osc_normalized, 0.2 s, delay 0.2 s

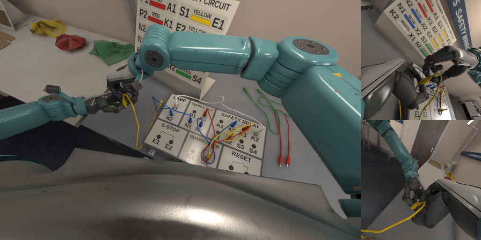R 338 231 1016, -25 17 -95, 30 95 9, 7, tips 18 31 106, 18 62 108, 6 43 74. L 325 224 996, -26 -97 1, -90 24 38, 1, tips 18 -35 106, 19 -57 107, 7 -45 63. Base. Camera 125 9 1355, 44 6 -90, 14 -99 0

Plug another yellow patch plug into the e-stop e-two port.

[0.000, 0.000, 0.000, 0.000, 0.000, 0.000, 0.99, 0.000, 0.010, 0.001, 0.002, -0.015, 0.000, 0.000, 0.000, 0.000, 0.000, 0.000, 0.000, 0.000, 0.000, 0.000, 1.00, 0.000, 0.000, 0.000, 0.000, 0.000, 0.000, 0.000, 0.000, 0.000, 0.000, 0.000, 0.000]
